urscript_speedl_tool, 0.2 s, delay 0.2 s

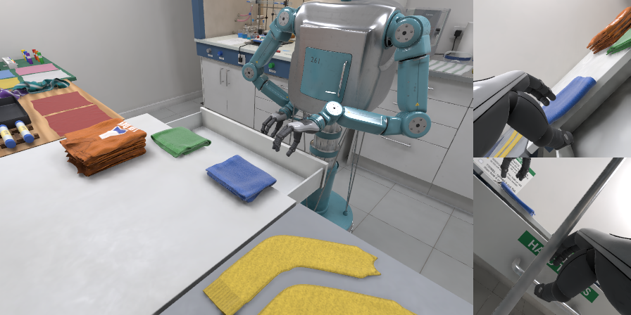R 150 609 1151, -47 76 -46, -55 -65 -52, 46, tips 15 17 124, 21 78 125, 4 78 125. L 160 488 812, -50 81 -32, 68 59 43, 62, tips 15 -8 124, 21 -85 125, 4 -85 125. Base. Camera 1364, 0 54 84, 100 0 0

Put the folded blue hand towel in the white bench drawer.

speedl(in_tool([0.011, 0.076, -0.061, 0.12, 0.04, -0.06]), a=5) # right
rq_move(90) # right
set_thumb([0.000, 0.000, 0.000]) # right
set_index([0.000, 0.000, 0.000]) # right
set_middle([0.000, 0.000, 0.000]) # right
speedl(in_tool([-0.013, 0.005, 0.007, 0.06, -0.01, 0.01]), a=5) # left
rq_move(91) # left
set_thumb([0.000, 0.000, 0.000]) # left
set_index([0.000, 0.000, 0.000]) # left
set_middle([0.000, 0.000, 0.000]) # left
set_base([0.000, 0.000, 0.00])
